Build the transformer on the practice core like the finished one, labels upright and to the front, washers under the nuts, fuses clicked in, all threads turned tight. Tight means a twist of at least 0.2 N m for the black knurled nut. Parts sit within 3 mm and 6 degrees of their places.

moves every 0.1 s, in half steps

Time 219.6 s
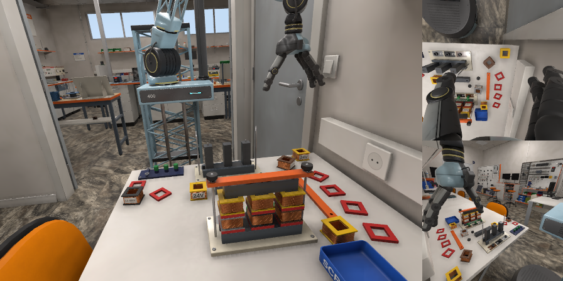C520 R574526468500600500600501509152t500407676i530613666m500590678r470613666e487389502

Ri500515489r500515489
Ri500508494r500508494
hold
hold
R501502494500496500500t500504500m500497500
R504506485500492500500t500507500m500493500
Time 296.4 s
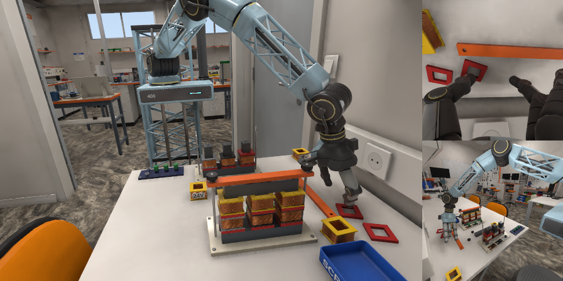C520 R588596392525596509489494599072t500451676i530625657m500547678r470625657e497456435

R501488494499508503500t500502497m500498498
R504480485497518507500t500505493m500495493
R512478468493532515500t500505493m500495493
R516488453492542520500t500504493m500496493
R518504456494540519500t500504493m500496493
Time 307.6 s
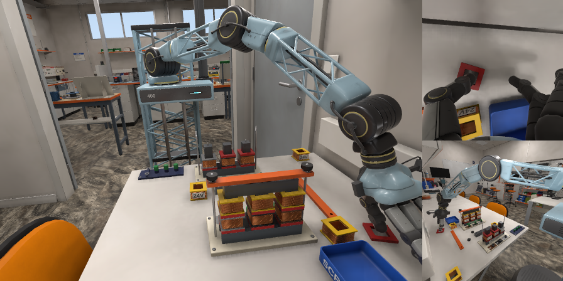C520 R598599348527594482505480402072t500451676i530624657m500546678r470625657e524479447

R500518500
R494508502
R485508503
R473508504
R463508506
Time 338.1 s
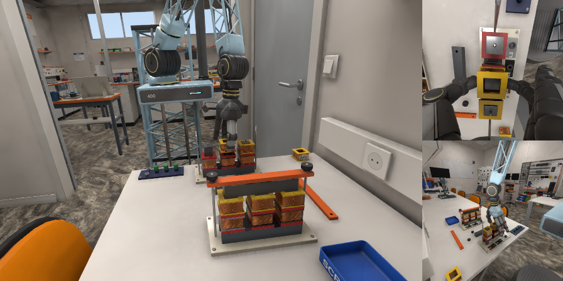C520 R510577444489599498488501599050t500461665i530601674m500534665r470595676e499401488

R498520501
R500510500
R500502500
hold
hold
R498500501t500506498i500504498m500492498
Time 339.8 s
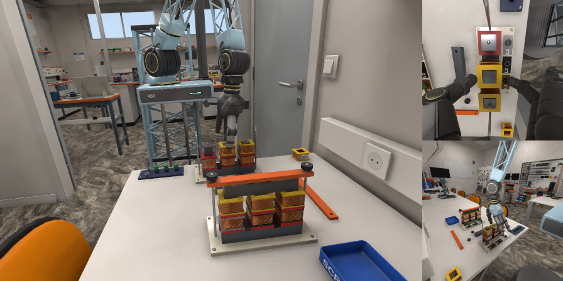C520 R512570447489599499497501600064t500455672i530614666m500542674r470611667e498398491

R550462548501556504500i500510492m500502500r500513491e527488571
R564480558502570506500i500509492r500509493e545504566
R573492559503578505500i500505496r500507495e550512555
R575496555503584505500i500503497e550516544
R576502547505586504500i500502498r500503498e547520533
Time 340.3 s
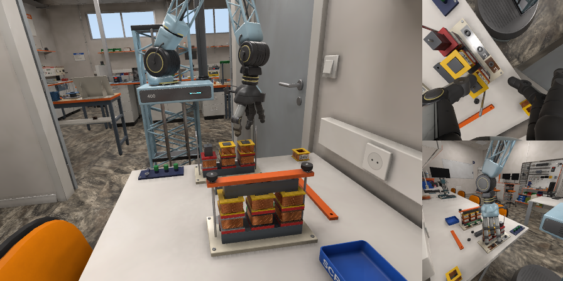C520 R530566462487599508562501579066t500454671i530623658m500543674r470624657e507398507

R577506541504588502500e543524527
R575510535506588501500e540524519
R573512532506588501500e537526515
R573516525506588501500e534526511
R572520523506588498500r500502498e533526509
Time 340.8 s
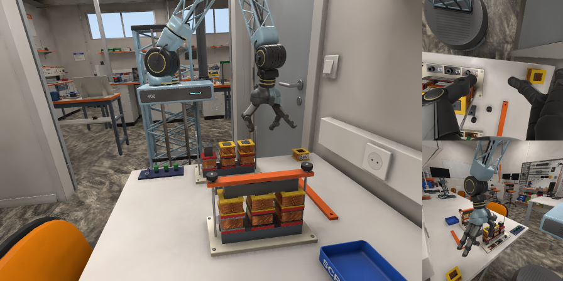C520 R550569471497598519600502509066t500454671i530624657m500543674r470623658e519405514

R573522518505588497500
R575526517505586497500
R576530511505588497500e530526508
R576532508504588495500e533528513
R579536506504588495500e535532515
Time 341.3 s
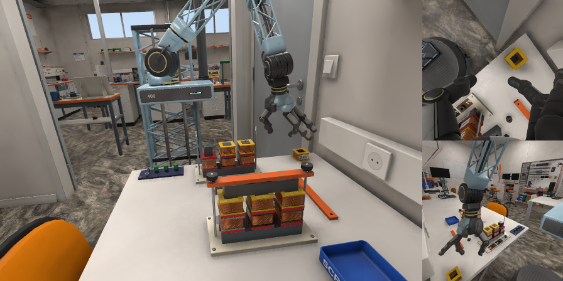C520 R571577475515597518575501434066t500454671i530624657m500543674r470623659e528413518

R582540499501586494500e537536515
R581548495501582494500e540542516
R578548493501576494500e540546516
R559544491499558496500
R539534490499538496500
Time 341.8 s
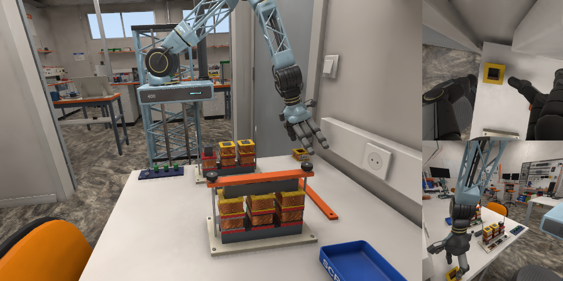C520 R591588473526596506520501402066t500454671i530624657m500543674r470623659e538424523

R517518493498518497500
R504506495
R498500501499500498500
hold
hold
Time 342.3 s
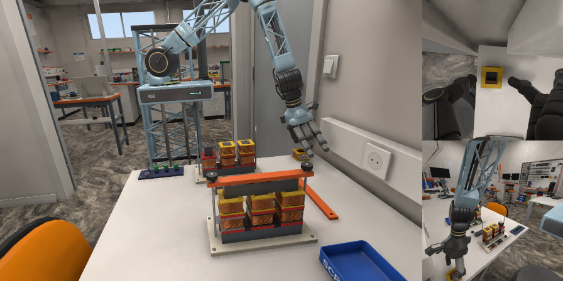C520 R592590473527596504515500401066t500454671i530624657m500543674r470623659e540426523

R500522500
R500542500
R501550497e523536484
R499542498
R498532501
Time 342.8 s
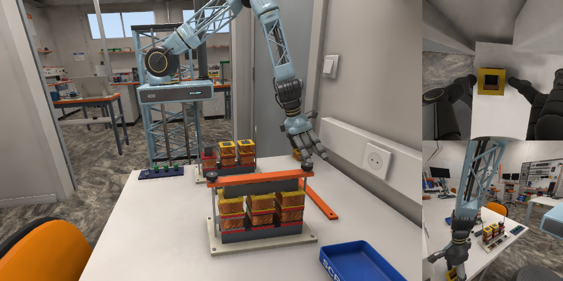C520 R592600473527596504515500401066t500454671i530624657m500543674r470623659e544432519

R500522500
R500512500
hold
R499500498
hold
R500500500
hold
Rt500502497m500499497r500502498
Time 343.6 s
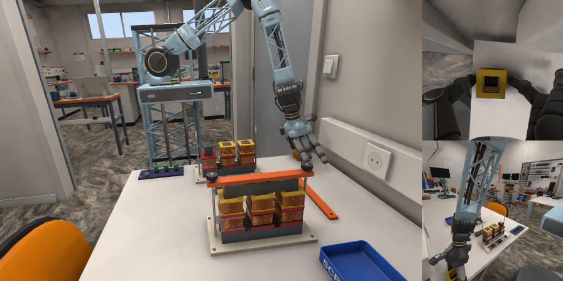C520 R592602473527596504515500401066t500454671i530624657m500543674r470623659e545434518

Rt500506492m500495492
Rt500509487m500492487
Rt500510489m500490489
Rt500506498m500500502r500502498
Rt500501507i500496504m500495505r500499500
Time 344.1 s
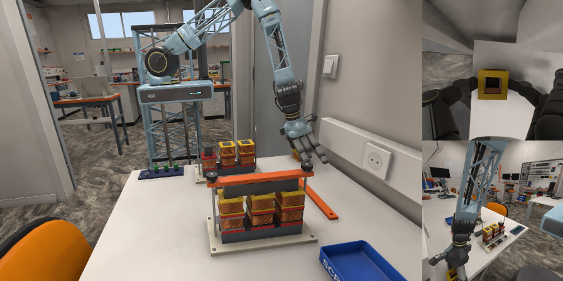C520 R592603473527596504515500401052t500462660i530624657m500538663r470622659e545435518

Rt500504507i500493506m500487502r500496503
Rt500506504i500493506m500482497r500493505
R500498500t500508500i500492506m500483493r500494505
R498484501t500510494i500492506m500484491r500496503
R493468500500494500500t500511493i500492506r500498501
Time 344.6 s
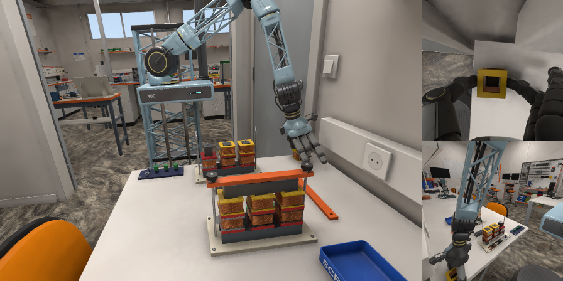C520 R592601473527596504515500401051t500460668i530615665m500534666r470611669e544433518

R465450505500472500500i500492505m500486493r500498501
R430436507500448500500i500492505r500498501e456440489
R404430505500426500500i500492505r500495503e446434481
R393432503500412500500t500510497i500492505r500494503e443438474
R390438496501406502500e446448471
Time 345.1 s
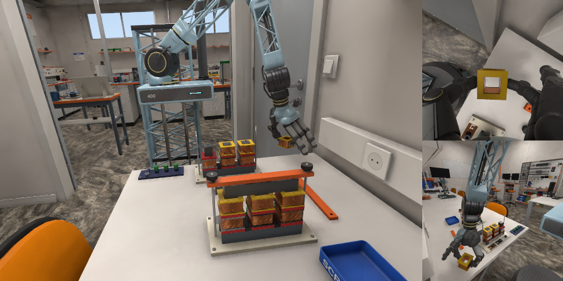C520 R574586474523596516562499421050t500461664i530603673m500535665r470605672e532419514

R392444492501404502500t500510497r500496502e453458474
R397450488501402502500i500499500r500495502e459466480
R401454483499402503500e463470485
R402460478499404503500i500499500m500486495r500495502e467474487
R403462475501404504500i500497501r500496502e470476489
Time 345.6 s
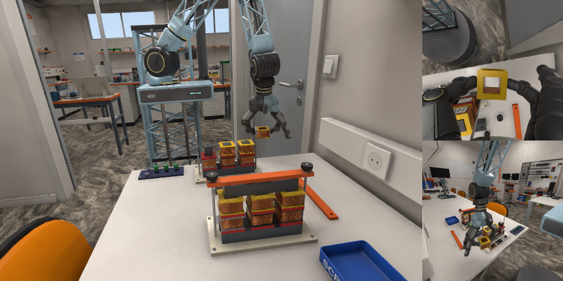C520 R547573471502596527600498497050t500461665i530599674m500535665r470598675e520408508

R403466472501404504500e470476492
R402468468499402503500i500496501e467476494
R402472463499402503500e466476497
R402476456499404503500e463476496
R397480449499404503500e463476492
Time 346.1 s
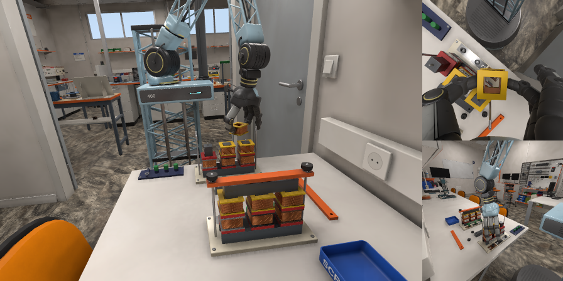C520 R521566462480596518566499576050t500461665i530594676m500535665r470595676e510401506

R396484441498404501500e458476488
R397492435498410501500e459480480
R405500432497420502500e465488473
R427508443497440502500e479496473
R453510460498460501500e490504478
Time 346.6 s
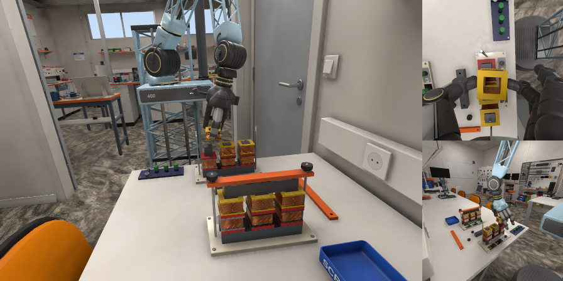C520 R496565445473596499497500600050t500461665i530594676m500535665r470595676e500396499

R476508480499480503500e499506488
Re503504498
hold
hold
R496502498497502499500
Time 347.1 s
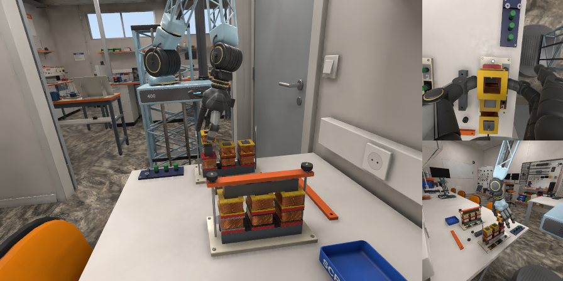C520 R493566443472596497488500599050t500461665i530594676m500535665r470595676e500397497

R493506497494502499500
R493508497496502501500
R494508499
R497510499
R500512500
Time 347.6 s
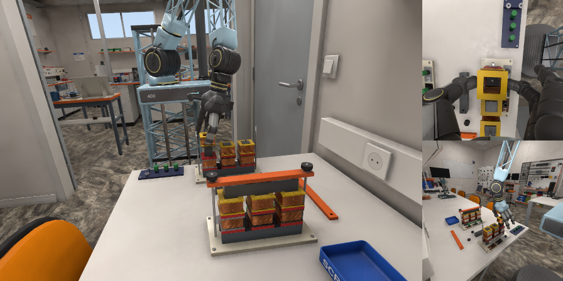C520 R492568442472596495489502599050t500461665i530594676m500535665r470595676e502399497

R500514500
R500518500
R498520501499500498500
R500522500
R500526500
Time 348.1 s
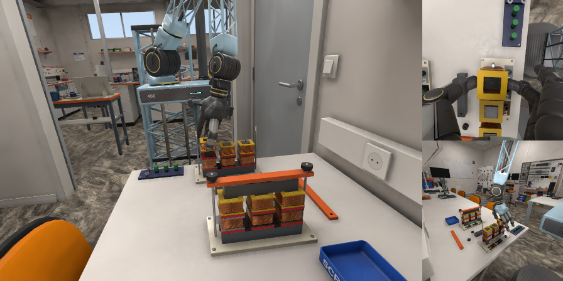C520 R492574442473596495489503599050t500461665i530594676m500535665r470595676e505402493

R500530500
R500524500
R500512500
R500504500
hold
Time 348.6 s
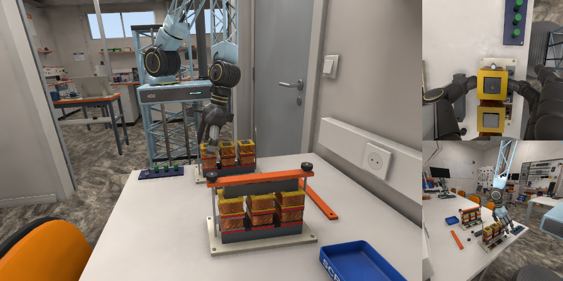C520 R492579442473596494489503599050t500461665i530594676m500535665r470595676e508406490

hold
hold
Rt500507500m500489499
Rt500495508i500499501m500505509r500499500
Rt500474515i500498502m500529516r500497501
Rt500454511i500497502m500547513r500496501
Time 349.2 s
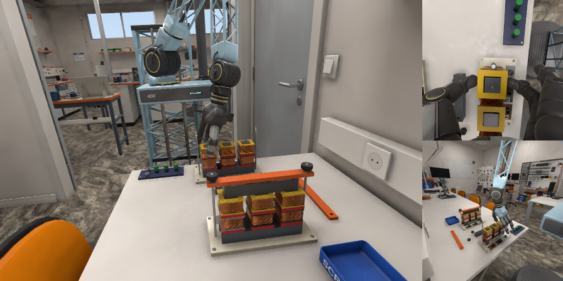C520 R492579442473596494489503599064t500455672i530594676m500542674r470593677e508405490

R498502501t500456505i500497501m500547504r500497501
Rm500529498r500498501
Rm500513498
R500500500m500505499
Rt500496499
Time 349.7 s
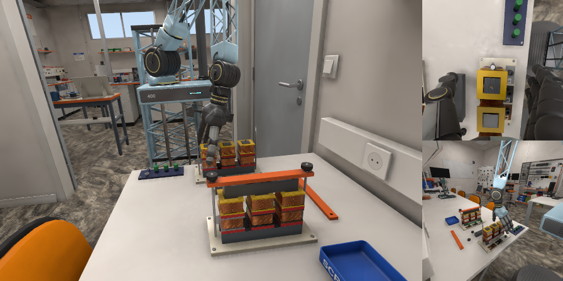C520 R492579442473596494489503599152t500412677i530591678m500590678r470591678e508406490

R500496500t500502499i500495501m500496500r500496501
R500488500t500507499i500492501m500492500r500492500e499494513
R500476500t500510499i500489500m500490500r500490500
R500466500t500510499i500489499m500490499r500489499
R500452500t500508499i500490499m500490499r500490499
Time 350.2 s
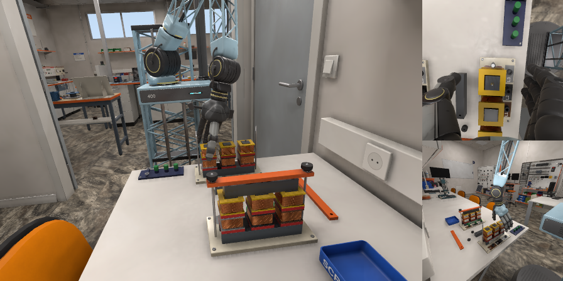C520 R492575442473596494489503599136t500420676i530579678m500579679r470580678e506403493

R500438500t500507500i500490500m500489500r500490500
R509430492t500505500i500490500m500489500r500490500
R520428479t500506500i500489500m500489500r500489500e468468534
R535438463t500506500i500488500m500489500r500488500e479480522
R549454454501500497500t500508500i500488500m500489500r500488500e489494502
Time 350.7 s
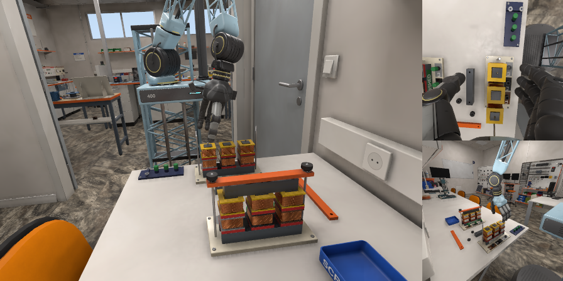C520 R496557438473596494489503599111t500429676i530563678m500563678r470563678e496393502

R553480446502500492500t500508500i500488500m500488500r500488500e496506476
R553512444504500485500t500509500i500488500m500488500r500488500e499518452
R550540449504500478500t500509500i500489500m500488500r500488500e497526432
R541556454505500475500t500510499i500488500m500488500r500488500e489528420
R534564462505498475500t500510499i500488500m500488500r500488500e481532413
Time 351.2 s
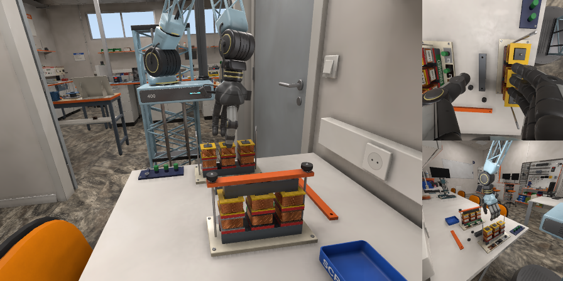C520 R509562425487599498489501599083t500440676i530546678m500546678r470546678e495398489

R529572465505498475500t500510500i500488500m500488500r500488500e476538409
R527576472504500481500t500510500i500495500m500495500r500495500e479542410
R523576477t500511500i500495500m500495500r500495500e485548415
R519572482498500494500t500512500r500497500e491548426
R516564484t500512500e494544441
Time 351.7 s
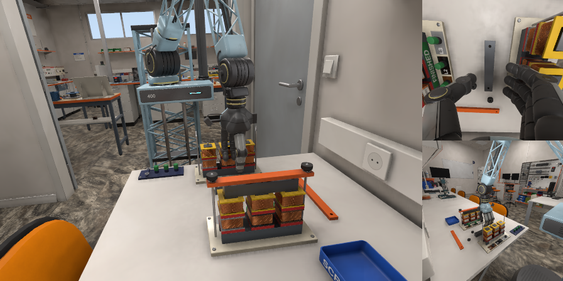C520 R517581417499600500489500599057t500454676i530535678m500535678r470535678e493410467

R510548490t500501500e497534456
R507534495t500505499i500496499m500496499r500496499e496526469
R503520498t500502500i500499500m500499500r500499500
Rt500505500
R500500500t500501500
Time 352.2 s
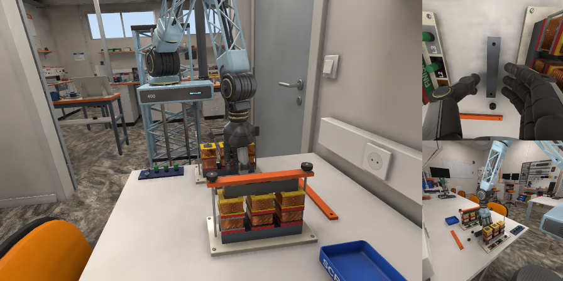C520 R518589416500600500489500599048t500461676i530533678m500533678r470532678e493416460

Rt500506499i500497500m500497500r500498500
Rt500501500i500501500m500501500r500501500
R500510500t500502500i500499500m500499500r500499500
R500528500503500501500i500502500m500502500r500502500e497522475
R500544500e494532463
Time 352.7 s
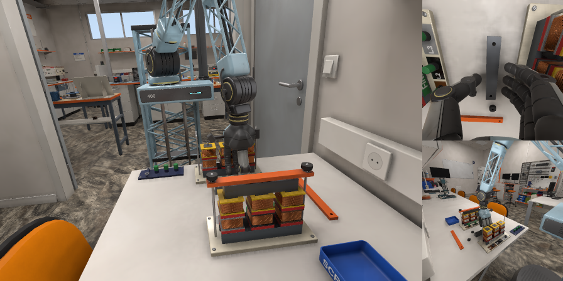C520 R518593416500600501489499599045t500464675i530533678m500533678r470533678e492418458

R500546500e494534463
R500536500e498528472
R500526500
R500516500
R500508500
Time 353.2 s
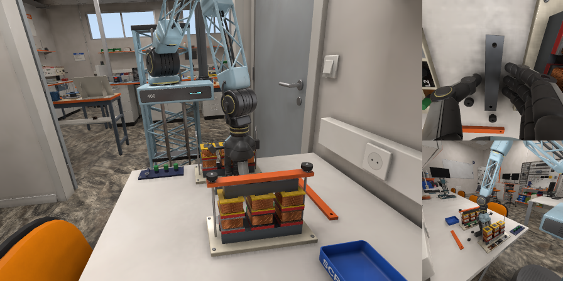C520 R519601416500600501489499599046t500464675i530533678m500533678r470534678e492425452

R500502500
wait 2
Rt500503500i500497500m500497500r500497500
Rt500504500i500495500m500495500r500495500
hold
Rt500504500i500495500m500495500r500495500
